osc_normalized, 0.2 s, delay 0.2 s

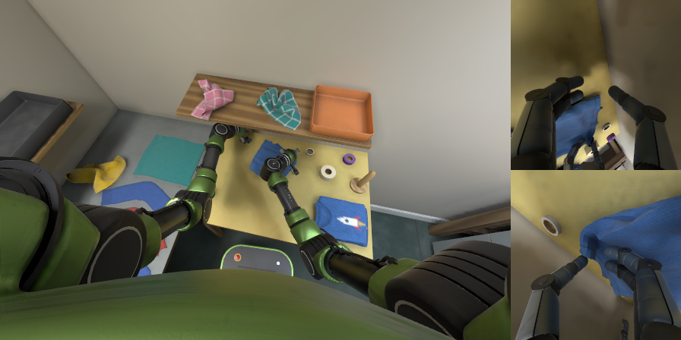R 609 -92 53, 56 -16 -81, -50 71 -49, 23, tips 0 -20 146, 12 20 146, -12 20 146. L 715 114 65, 37 -37 -85, 77 -40 51, 36, tips 0 27 146, 12 -26 147, -12 -25 147. Base. Camera 97 9 876, 45 6 -89, 13 -99 0

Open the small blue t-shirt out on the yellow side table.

[-0.004, -0.018, -0.010, 0.000, 0.000, 0.000, 0.63, 0.000, 0.000, 0.000, 0.000, 0.000, 0.000, 0.000, 0.000, 0.000, 0.000, 0.000, 0.000, 0.000, 0.000, 0.000, 0.43, 0.000, 0.000, 0.000, 0.000, 0.000, 0.000, 0.000, 0.000, 0.000, 0.000, 0.000, 0.000]
